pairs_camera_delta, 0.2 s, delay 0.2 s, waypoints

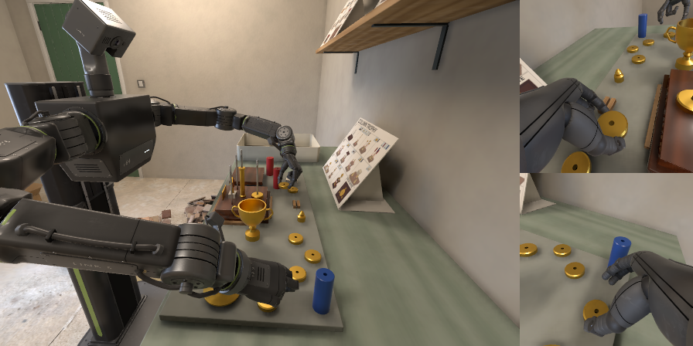R 15 211 454, 4 62 79, 100 3 -7, 58, tips 12 4 104, 20 74 106, 6 74 105, -9 34 56, -18 33 50. L 93 40 881, -37 93 2, -66 -28 70, 23, tips 13 -14 105, 12 -63 105, 5 -37 56, -8 -35 50, -18 -34 45. Base. Camera 440, 0 -93 -37

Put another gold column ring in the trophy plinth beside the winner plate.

R: position x=-1 y=+0 z=+0 rotation rx=-0.3 ry=+0.2 rz=-0.1 grip=-1 thumb thumb_x=+0 thumb_y=+0 thumb_z=+0 index index_x=+0 index_y=+0 index_z=+0 middle middle_x=+0 middle_y=+0 middle_z=+0 ring ring_x=+0 ring_y=+0 ring_z=+0 little little_x=+0 little_y=+0 little_z=-1 | L: position x=-100 y=-107 z=-54 rotation rx=-0.4 ry=-0.5 rz=-0.2 grip=-15 thumb thumb_x=+1 thumb_y=-12 thumb_z=-2 index index_x=+1 index_y=+12 index_z=-2 middle middle_x=+0 middle_y=-1 middle_z=-3 ring ring_x=+0 ring_y=-2 ring_z=-3 little little_x=+0 little_y=-2 little_z=-1 | base forward=+1 left=-1 turn_left=+0.0
